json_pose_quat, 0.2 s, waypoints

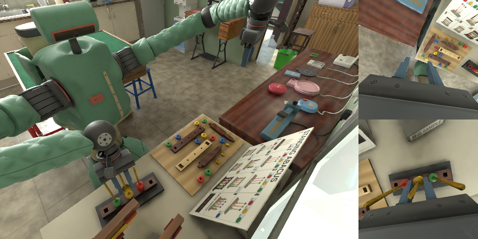R 578 -253 103, 35 -13 -93, -32 -95 1, 27. L 717 329 365, 0 0 -100, 0 -100 0, 44. Camera 876 -355 675, -41 58 -70, 81 58 0
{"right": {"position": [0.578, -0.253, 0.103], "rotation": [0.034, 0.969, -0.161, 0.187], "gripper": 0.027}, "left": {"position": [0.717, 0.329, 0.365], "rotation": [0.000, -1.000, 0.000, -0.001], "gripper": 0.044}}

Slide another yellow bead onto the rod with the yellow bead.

{"right": {"position": [0.578, -0.254, 0.075], "rotation": [0.033, 0.968, -0.161, 0.188], "gripper": 0.001}, "left": {"position": [0.716, 0.330, 0.365]}}
